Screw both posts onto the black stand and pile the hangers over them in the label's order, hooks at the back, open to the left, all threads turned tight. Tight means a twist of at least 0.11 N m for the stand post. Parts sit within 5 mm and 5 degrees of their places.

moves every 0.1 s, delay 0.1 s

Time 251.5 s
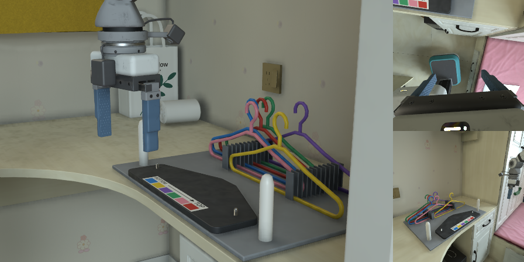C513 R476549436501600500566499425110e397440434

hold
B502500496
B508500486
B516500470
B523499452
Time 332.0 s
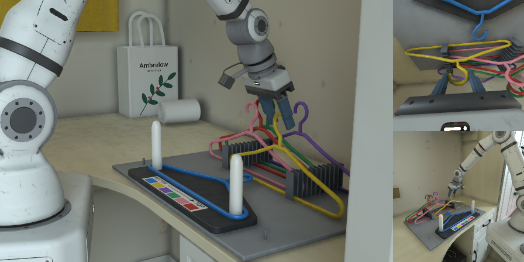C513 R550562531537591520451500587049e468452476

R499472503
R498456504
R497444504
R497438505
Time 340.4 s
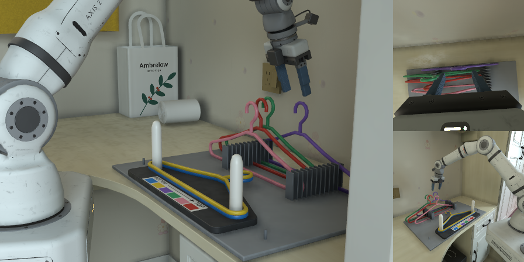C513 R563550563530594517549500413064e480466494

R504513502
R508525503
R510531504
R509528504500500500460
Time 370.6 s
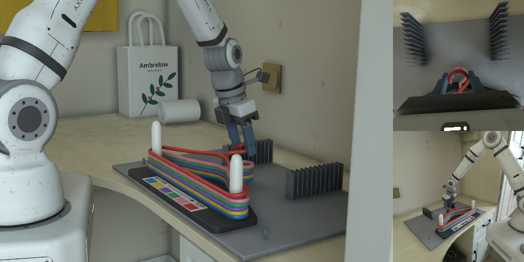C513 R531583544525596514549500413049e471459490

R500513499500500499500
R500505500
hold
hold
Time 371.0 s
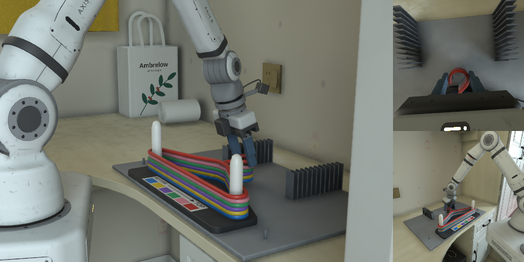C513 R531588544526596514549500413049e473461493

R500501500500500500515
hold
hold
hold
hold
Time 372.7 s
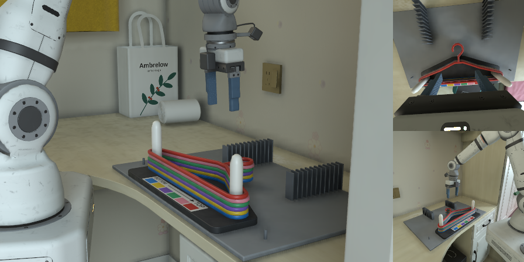C513 R516552536504600503549500413080e458448477

R491486495498500504500
hold
hold
hold
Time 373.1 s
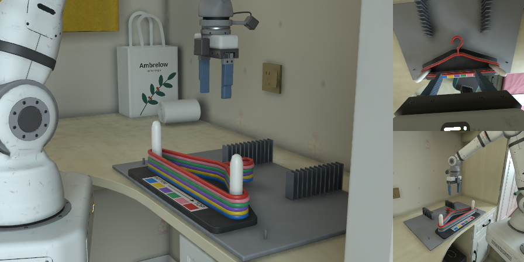C513 R513546534500600500549500413080e455446474

hold
hold
hold
hold
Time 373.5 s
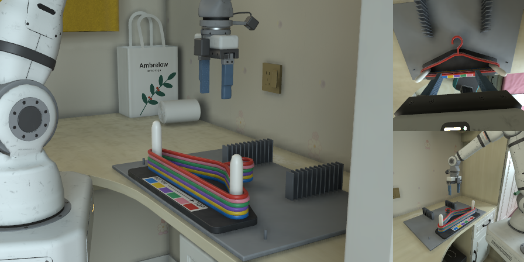C513 R513547534500600500549500413080e455446474

hold
hold
hold
hold
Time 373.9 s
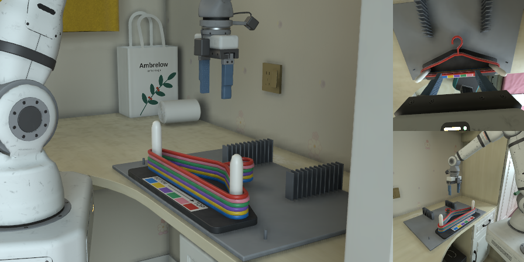C513 R513547534500600500549500413080e455446474

done
